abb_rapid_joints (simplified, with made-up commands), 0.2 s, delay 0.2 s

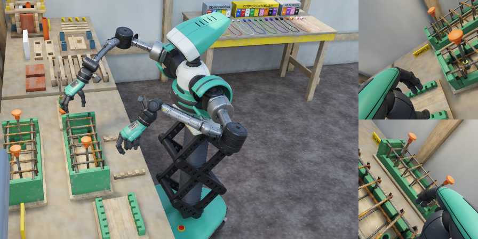R joints 115 45 -107 97 79 -55 43, 591 -134 240, 1 2 -100, 97 25 1, 72, tips 15 3 124, 23 90 125, 6 91 125, -10 40 66, -22 39 59. L joints 88 82 -67 125 71 -78 47, 462 300 275, 0 0 -100, -100 -6 0, 41, tips 15 -19 125, 24 -74 125, 6 -74 126, -9 -40 65, -21 -39 60. Torso joints 269. Base. Camera 877 1527 1284, -38 -74 -55, -91 41 7
T_ROB_R: MoveAbsJ [114.5,45.0,-107.0,96.6,78.6,-54.7,43.4], v10, fine, tool0;
T_ROB_R: g_MoveTo 72.5;
T_ROB_R: Set_thumb [14.9,2.9,124.2];
T_ROB_R: Set_index [23.4,90.1,125.4];
T_ROB_R: Set_middle [6.4,90.7,125.2];
T_ROB_R: Set_ring [-9.6,40.4,65.6];
T_ROB_R: Set_little [-21.6,38.6,59.2];
T_ROB_L: MoveAbsJ [87.8,82.2,-66.9,125.1,71.2,-77.7,47.0], v10, fine, tool0;
T_ROB_L: g_MoveTo 40.6;
T_ROB_L: Set_thumb [15.2,-18.6,124.8];
T_ROB_L: Set_index [23.6,-74.3,125.4];
T_ROB_L: Set_middle [6.2,-74.2,125.8];
T_ROB_L: Set_ring [-9.5,-39.9,65.4];
T_ROB_L: Set_little [-21.5,-39.1,59.6];
Set_torso [269.0];
Set_base [0.0,0.0,0.0];

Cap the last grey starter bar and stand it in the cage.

T_ROB_R: MoveAbsJ [112.9,56.7,-108.5,97.6,76.4,-53.9,39.6], v300, fine, tool0;
T_ROB_R: g_MoveTo 72.9;
T_ROB_R: Set_thumb [14.7,2.9,124.2];
T_ROB_R: Set_index [23.4,90.0,125.4];
T_ROB_R: Set_middle [6.4,91.0,125.6];
T_ROB_R: Set_ring [-9.7,40.4,64.9];
T_ROB_R: Set_little [-21.2,39.0,58.7];
T_ROB_L: MoveAbsJ [88.1,82.2,-66.6,125.1,71.5,-78.1,46.9], v10, fine, tool0;
T_ROB_L: g_MoveTo 40.4;
T_ROB_L: Set_thumb [15.3,-18.7,124.8];
T_ROB_L: Set_index [23.4,-74.0,125.3];
T_ROB_L: Set_ring [-9.5,-39.9,65.5];
T_ROB_L: Set_little [-21.1,-39.2,59.1];
Set_torso [266.4];
